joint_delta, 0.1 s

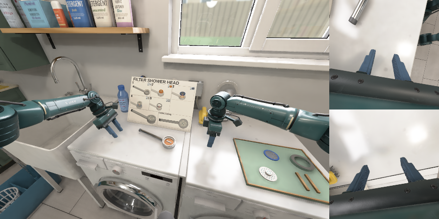R joints 84 39 -91 84 86 -85 150, 527 -214 78, 0 0 -100, -97 26 0, 72. L joints 91 35 -113 51 -47 75 -97, 575 253 68, -11 -44 -89, -97 23 1, 40. Torso joints 415. Base. Camera 118 1 513, 84 1 -55, 1 -100 0

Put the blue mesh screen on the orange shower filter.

R515572484520514508413500 L505502500503500504503500 T495
